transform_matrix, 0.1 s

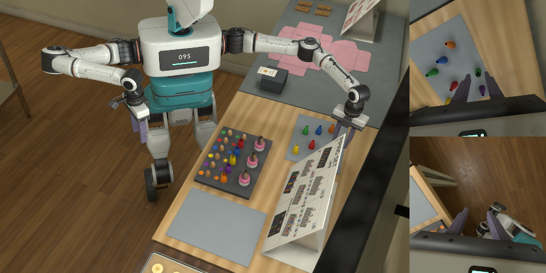R 381 -220 175, 0 0 -100, -94 -34 0, 57. L 488 591 70, 0 0 -100, 78 63 0, 42. Base. Camera 1446 -227 1223, -68 17 -71, 22 98 2
right matrix: 0.336 -0.942 -0.003 0.381 -0.942 -0.336 -0.003 -0.220 0.002 0.003 -1.000 0.175; gripper: 0.057
left matrix: -0.632 0.775 -0.002 0.488 0.775 0.632 -0.002 0.591 0.000 -0.003 -1.000 0.070; gripper: 0.042
base: 0.000 0.000 0.000

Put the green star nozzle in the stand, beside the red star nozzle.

right matrix: 0.336 -0.942 -0.003 0.381 -0.942 -0.336 -0.003 -0.221 0.002 0.003 -1.000 0.176
left matrix: -0.632 0.775 -0.001 0.489 0.775 0.632 -0.001 0.591 0.000 -0.001 -1.000 0.064
